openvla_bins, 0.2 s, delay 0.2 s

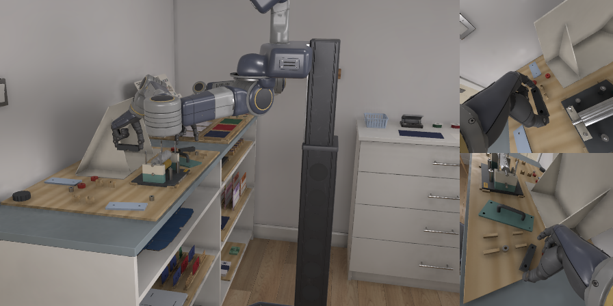R -189 -57 2058, 9 99 14, -79 16 -59, 59, tips 15 -4 124, 15 97 125, 6 44 74, -10 40 66, -21 39 60. L -339 -28 1571, 2 90 43, 97 8 -22, 48, tips 15 -3 124, 15 -88 125, 7 -45 63, -10 -43 56, -22 -42 51. Base. Camera 569, 1 -96 -27

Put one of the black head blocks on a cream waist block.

128 128 128 128 128 128 157 128 128 128 128 128 128 128 128 128 128 128 128 128 128 128 146 131 140 128 125 128 88 128 128 128 128 128 128 128 128 128 128 128 128 128 128 128 128 128 128
